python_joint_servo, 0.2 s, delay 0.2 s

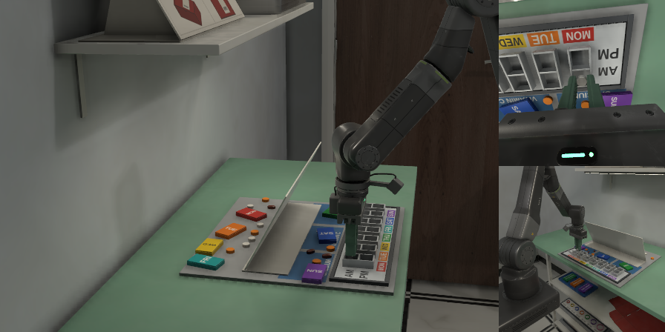R joints -22 37 100 0 43 22, 486 98 52, 0 -1 -100, 1 100 -1, 15. Torso joints 441. Base. Camera 350 1448 645, 24 -93 -29, -97 -24 -3
arm.servo_j([-0.378, 0.654, 1.737, -0.008, 0.751, 0.393])
arm.gripper.move(0.015)
torso.move(0.441)
base.move(0.000, 0.000, 0.000)

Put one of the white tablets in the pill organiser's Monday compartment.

arm.servo_j([-0.372, 0.666, 1.738, 0.004, 0.738, 0.378])
arm.gripper.move(0.033)
